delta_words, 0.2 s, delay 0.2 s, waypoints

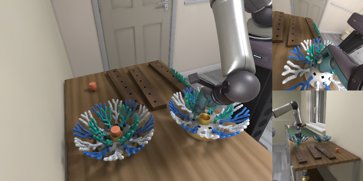R 196 433 482, -28 95 11, 28 -2 96, 0, tips 15 36 124, 16 57 125, 7 45 63, -10 43 56, -22 42 51. Base. Camera 508, -3 57 82, 100 6 0

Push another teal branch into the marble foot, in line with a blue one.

R left 2 down 6 tipnear 2 open 1t501513496i502488495m500500500r500500500l501499501 B499500500
